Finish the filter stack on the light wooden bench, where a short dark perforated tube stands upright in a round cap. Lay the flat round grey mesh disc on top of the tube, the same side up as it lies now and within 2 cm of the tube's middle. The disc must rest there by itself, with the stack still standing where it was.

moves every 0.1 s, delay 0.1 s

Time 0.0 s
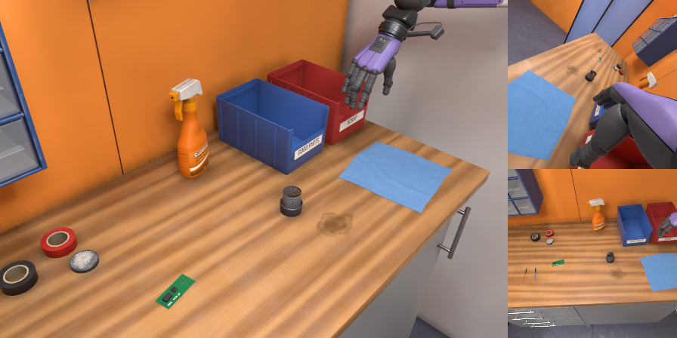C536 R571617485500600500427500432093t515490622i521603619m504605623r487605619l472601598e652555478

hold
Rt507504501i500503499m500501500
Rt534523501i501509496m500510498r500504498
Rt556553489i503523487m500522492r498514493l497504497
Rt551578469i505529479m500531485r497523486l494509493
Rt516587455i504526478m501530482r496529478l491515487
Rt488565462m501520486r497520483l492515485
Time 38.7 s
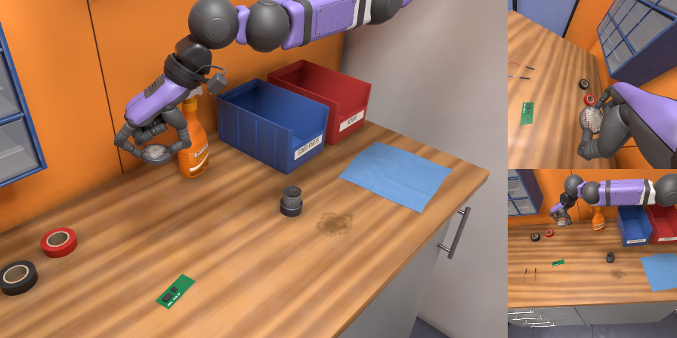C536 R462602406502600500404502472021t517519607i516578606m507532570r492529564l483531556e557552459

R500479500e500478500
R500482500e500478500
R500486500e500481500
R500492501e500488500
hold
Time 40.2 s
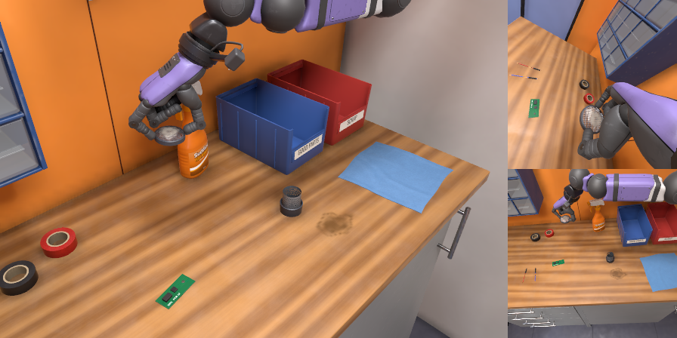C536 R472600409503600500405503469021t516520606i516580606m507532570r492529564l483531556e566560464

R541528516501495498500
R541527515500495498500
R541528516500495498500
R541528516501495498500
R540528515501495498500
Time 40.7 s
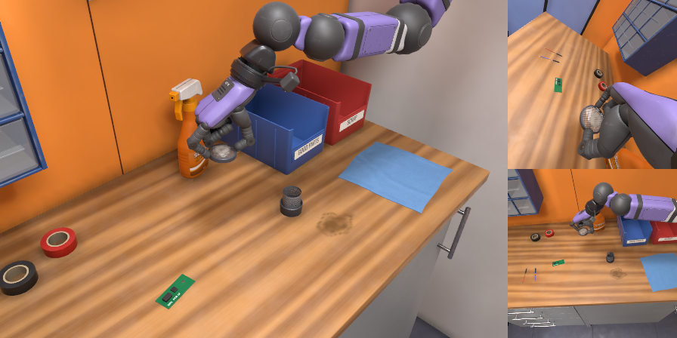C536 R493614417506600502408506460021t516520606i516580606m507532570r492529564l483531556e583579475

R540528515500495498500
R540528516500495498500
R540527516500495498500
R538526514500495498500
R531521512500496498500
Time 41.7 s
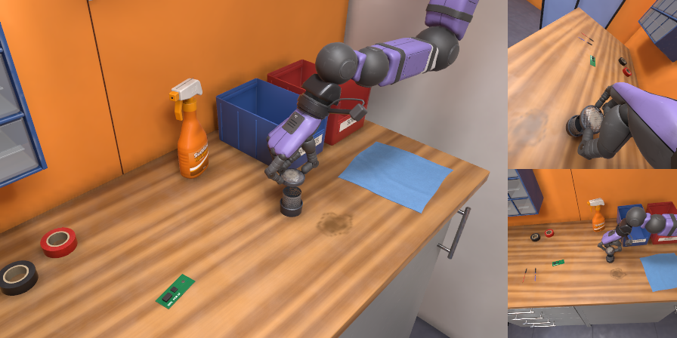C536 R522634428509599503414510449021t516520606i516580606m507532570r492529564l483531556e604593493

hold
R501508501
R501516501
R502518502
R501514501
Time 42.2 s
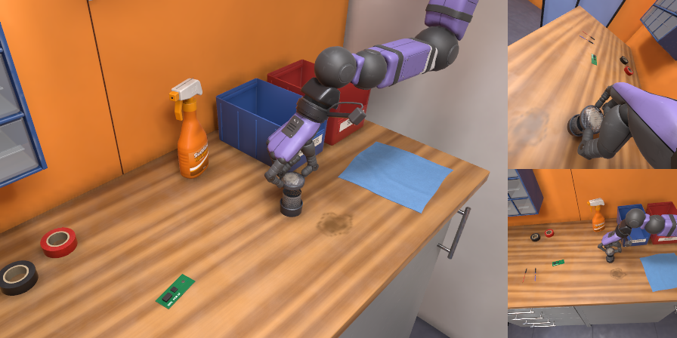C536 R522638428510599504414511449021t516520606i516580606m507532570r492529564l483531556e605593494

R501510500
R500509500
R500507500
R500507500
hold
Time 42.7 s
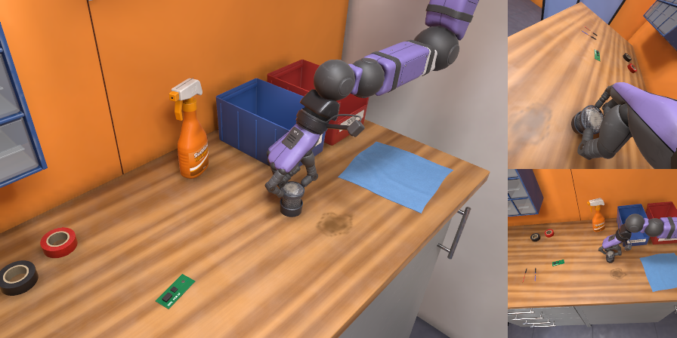C536 R523643429510599503414511449021t516520606i516580606m507532570r492529564l483531556e605593495

hold
hold
R500500500t500503498i501495499r500500499
Rt501500500i500499500r500500501l501500500
Rt500499501i500501503r499500500l499500500
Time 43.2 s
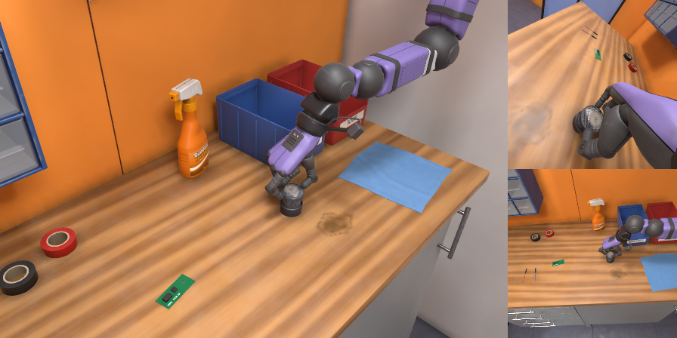C536 R523644428510599503414511449021t516520606i516580606m507532570r492529564l483531556e605593495

Rt499498501i499502504r500500499l499500500
Rr500500499l500500501
Rl501500500
Rt499497501i500499498m500500505r500500503l501500504
Rt500497500i501498496m500501511
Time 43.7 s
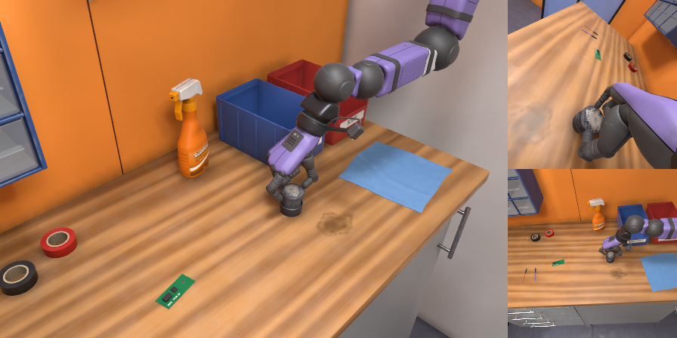C536 R523644428510599503414511449024t515518607i515582610m507532570r492529564l483531556e605593495

Rm500502511r499501509l500500509
Ri500499499m500503510
Rm500503507l500501508
R500495500t500493508i499508511r500501503l500501506
R500484500t500487514i500515514m500501503r500501503l500501505
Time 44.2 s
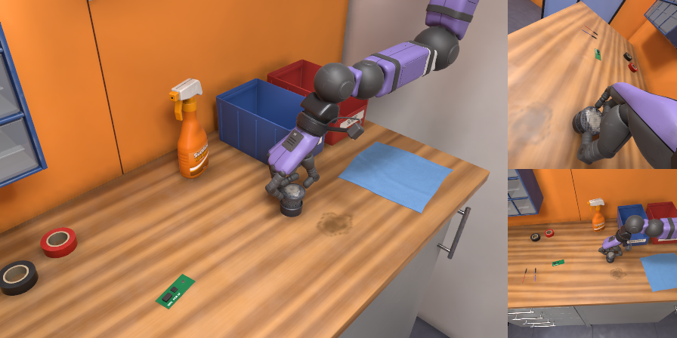C536 R523644428510599503414511449028t515515607i516580607m507536585r491530575l482531566e605593495

R500474500499500502500t497485512r500501502l500501502
R500469500496500505500t500489507r500501501l500501502
R502470501494500508500t501494502i500503500
R502471502493500509500i500502500
R501474501493500509500
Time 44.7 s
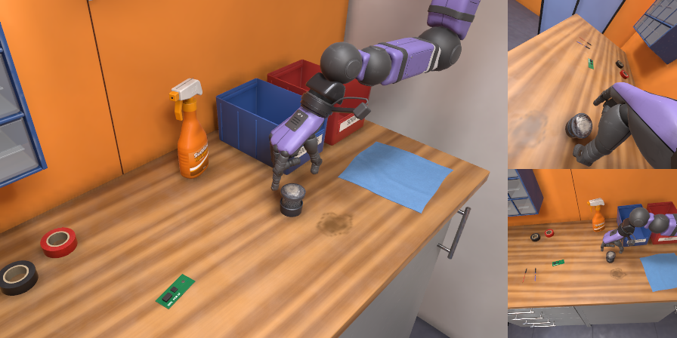C536 R523630428502600497414501449053t515498622i516596620m507536587r491532578l482532570e609594498

R500479501494500507500t499500500
R500486501495500505500t499500500
hold
hold
hold
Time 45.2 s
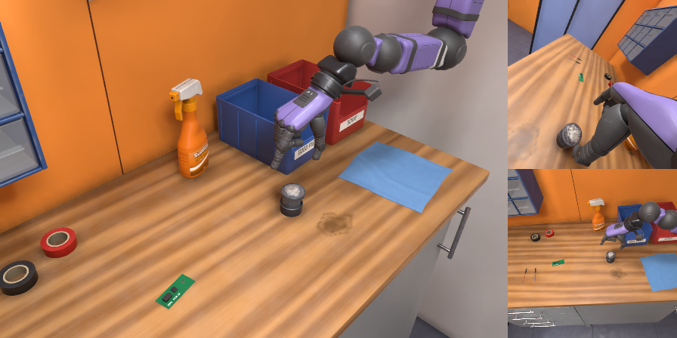C536 R523623429493599489414488450053t515498622i516597621m507536587r491532578l482532570e612595501

hold
hold
hold
hold
hold
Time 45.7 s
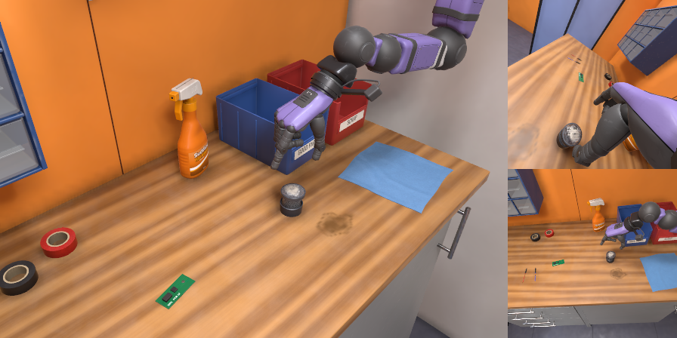C536 R523623429493599489414489450053t515498622i516597621m507536587r491532578l482532570e612595501

hold
hold
hold
hold
hold
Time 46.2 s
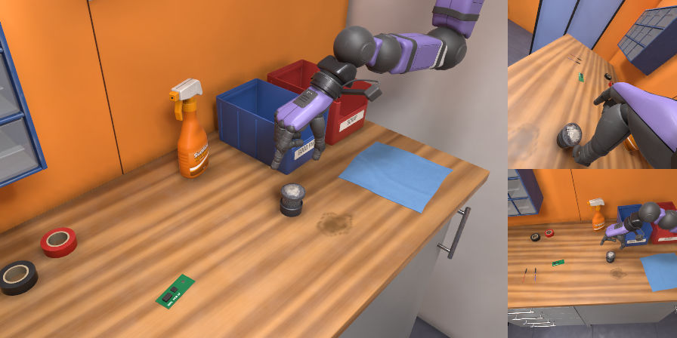C536 R523623429493599489414489450053t515498622i516597621m507536587r491532578l482532570e612595501

hold
hold
hold
hold
hold
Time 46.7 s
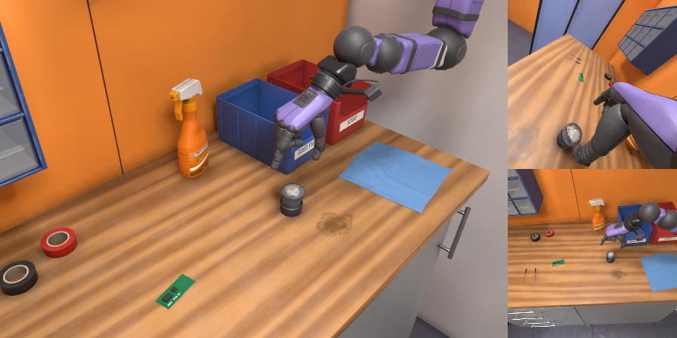C536 R523623429493599489414489450053t515498622i516597621m507536587r491532578l482532570e612595501

hold
hold
hold
hold
hold
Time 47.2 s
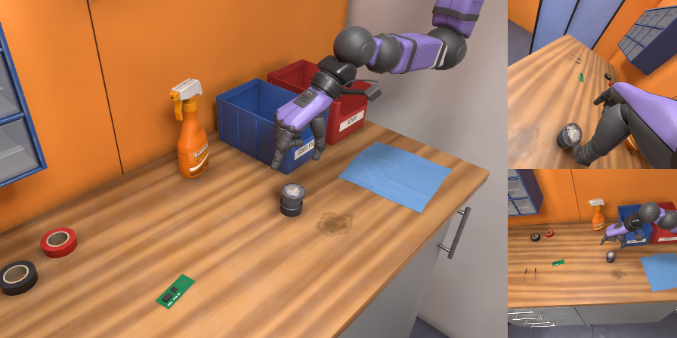C536 R523623429493599489414489450053t515498622i516597621m507536587r491532578l482532570e612595501

hold
hold
hold
hold
hold
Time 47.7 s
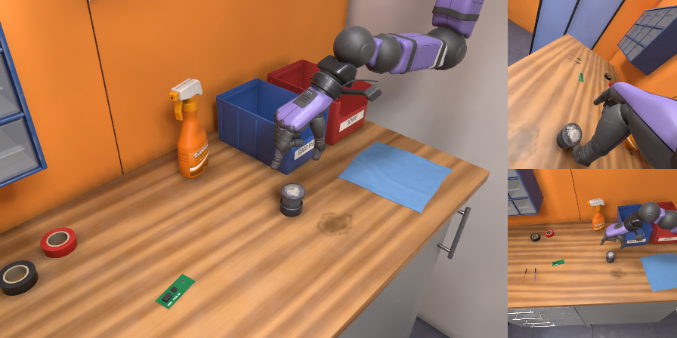C536 R523623429493599489414489450053t515498622i516597621m507536587r491532578l482532570e612595501

hold
hold
hold
hold
hold
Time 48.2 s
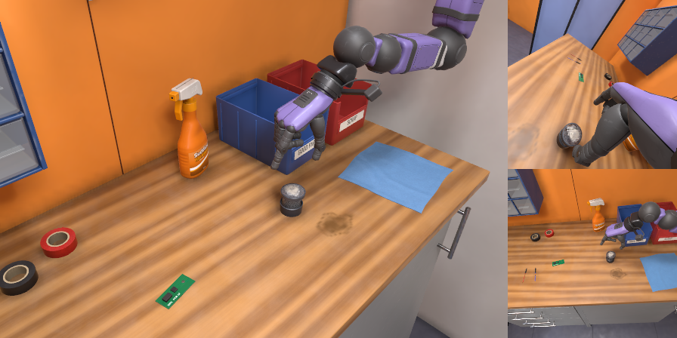C536 R523623429493599489414489450053t515498622i516597621m507536587r491532578l482532570e612595501

hold
hold
hold
hold
hold
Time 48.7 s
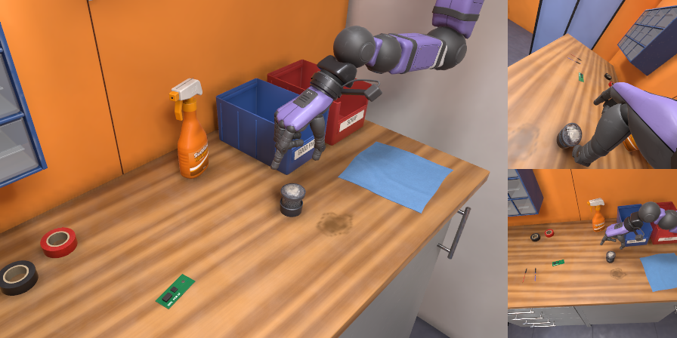C536 R523623429493599489414489450053t515498622i516597621m507536587r491532578l482532570e612595501

hold
hold
hold
hold
hold
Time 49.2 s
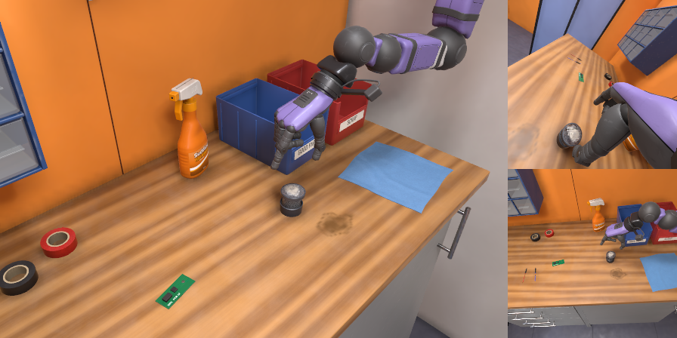C536 R523623429493599489414489450053t515498622i516597621m507536587r491532578l482532570e612595501

hold
hold
hold
hold
hold
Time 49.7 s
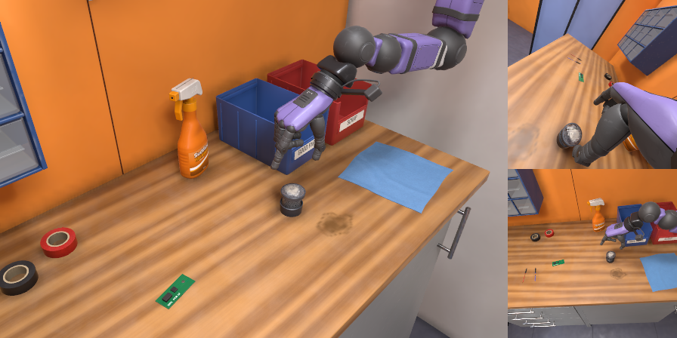C536 R523623429493599489414489450053t515498622i516597621m507536587r491532578l482532570e612595501

hold
hold
hold
hold
hold
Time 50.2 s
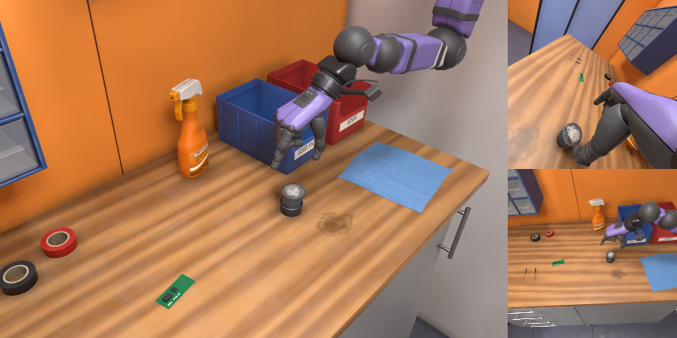C536 R523623429493599489414489450053t515498622i516597621m507536587r491532578l482532570e612595501

hold
hold
hold
hold
hold
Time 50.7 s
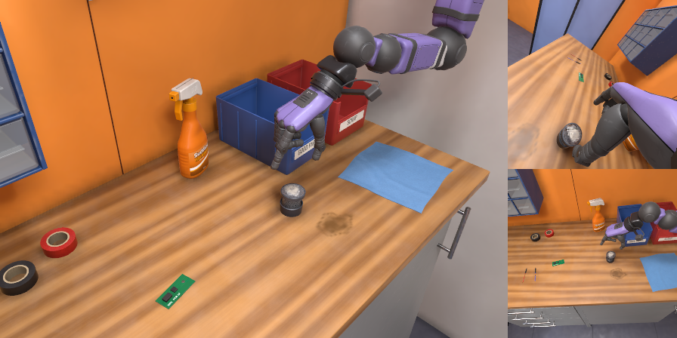C536 R523623429493599489414489450053t515498622i516597621m507536587r491532578l482532570e612595501

hold
hold
hold
hold
hold
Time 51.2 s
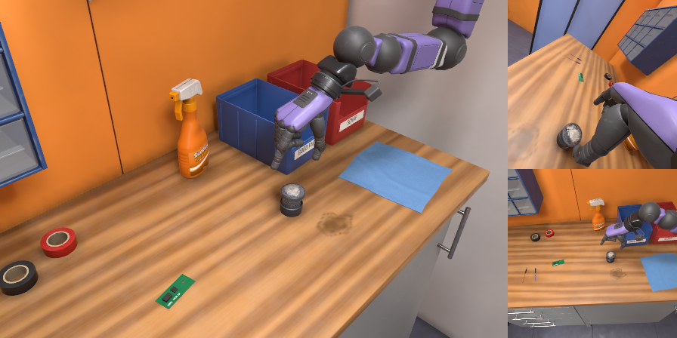C536 R523623429493599489414489450053t515498622i516597621m507536587r491532578l482532570e612595501

hold
hold
hold
hold
hold
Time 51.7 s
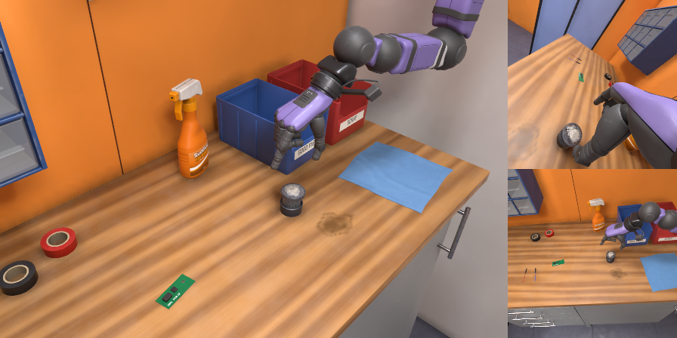C536 R523623429493599489414489450053t515498622i516597621m507536587r491532578l482532570e612595501

hold
hold
hold
hold
hold
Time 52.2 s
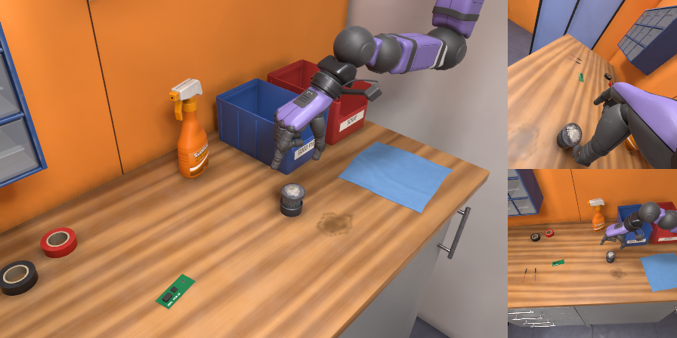C536 R523623429493599489414489450053t515498622i516597621m507536587r491532578l482532570e612595501

hold
hold
hold
hold
hold
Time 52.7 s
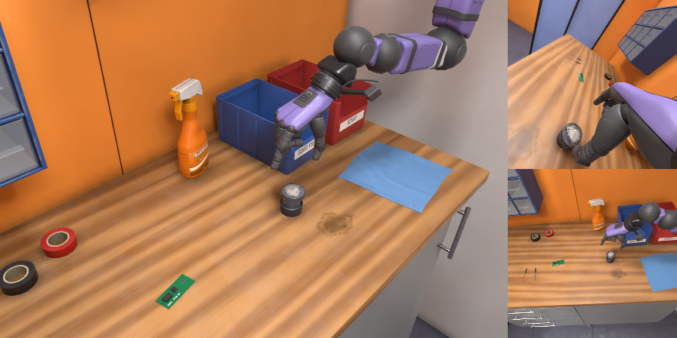C536 R523623429493599489414489450053t515498622i516597621m507536587r491532578l482532570e612595501

hold
hold
hold
hold
hold
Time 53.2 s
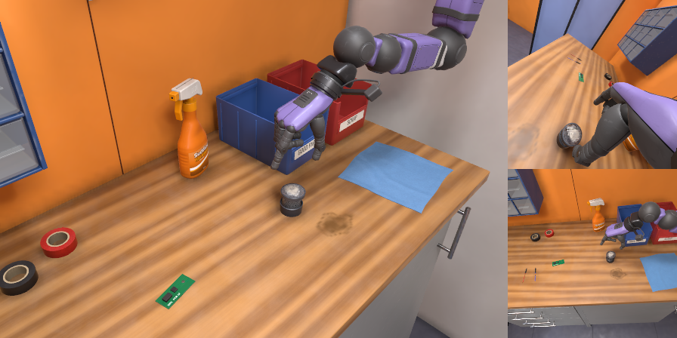C536 R523623429493599489414489450053t515498622i516597621m507536587r491532578l482532570e612595501

hold
hold
hold
hold
hold
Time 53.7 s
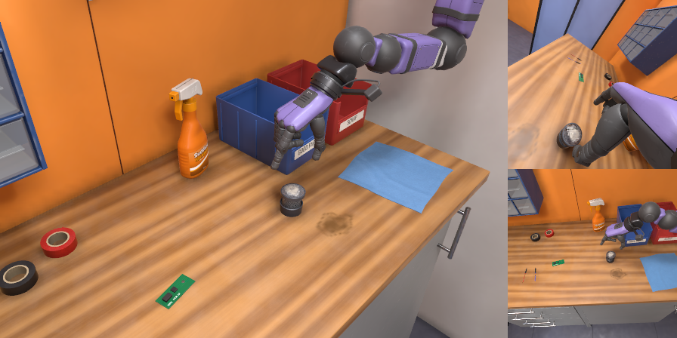C536 R523623429493599489414489450053t515498622i516597621m507536587r491532578l482532570e612595501

hold
hold
hold
hold
hold
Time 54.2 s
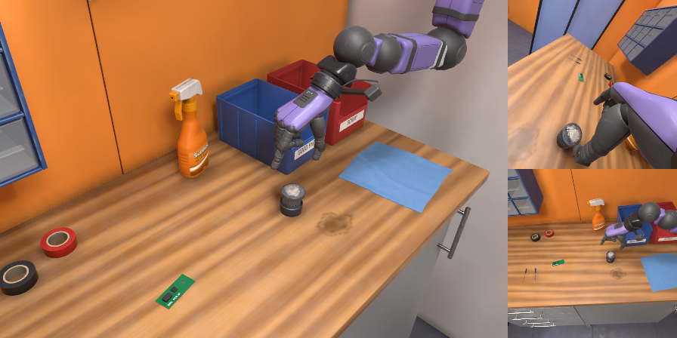C536 R523623429493599489414489450053t515498622i516597621m507536587r491532578l482532570e612595501

hold
hold
hold
hold
hold
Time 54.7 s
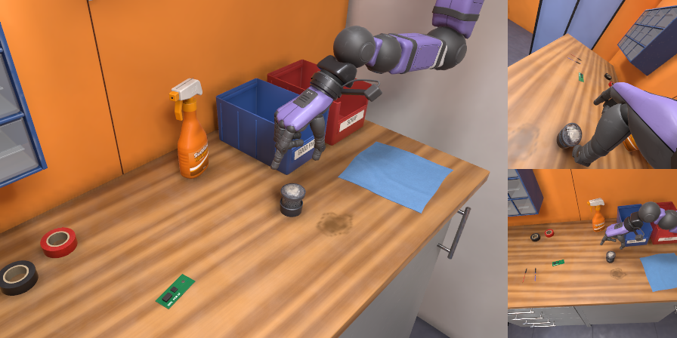C536 R523623429493599489414489450053t515498622i516597621m507536587r491532578l482532570e612595501

hold
hold
hold
hold
hold
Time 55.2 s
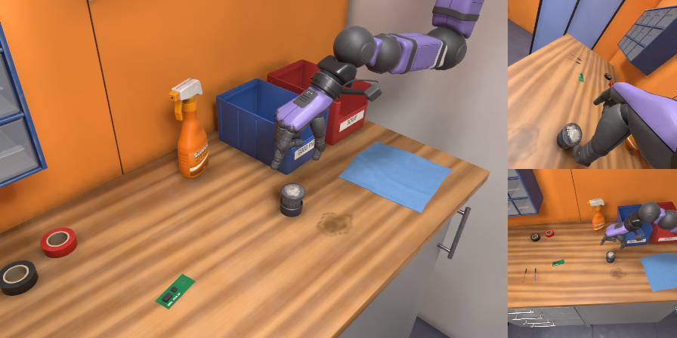C536 R523623429493599489414489450053t515498622i516597621m507536587r491532578l482532570e612595501

hold
hold
hold
hold
hold
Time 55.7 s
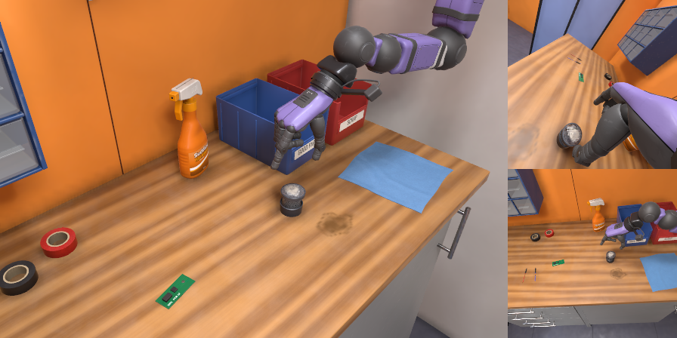C536 R523623429493599489414489450053t515498622i516597621m507536587r491532578l482532570e612595501

hold
hold
hold
hold
hold
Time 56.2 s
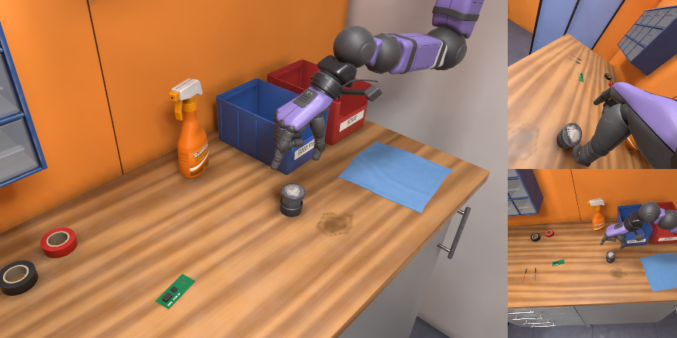C536 R523623429493599489414489450053t515498622i516597621m507536587r491532578l482532570e612595501

hold
hold
hold
hold
hold
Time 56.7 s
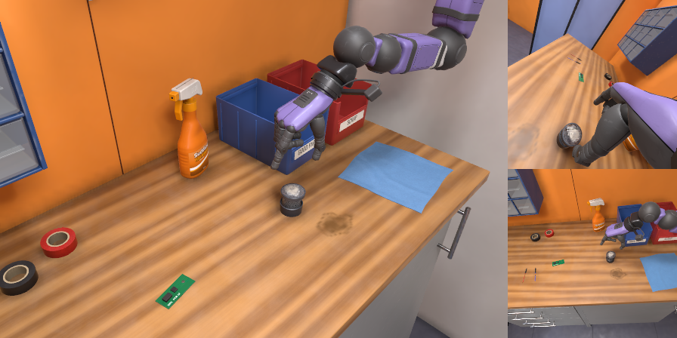C536 R523623429493599489414489450053t515498622i516597621m507536587r491532578l482532570e612595501

done
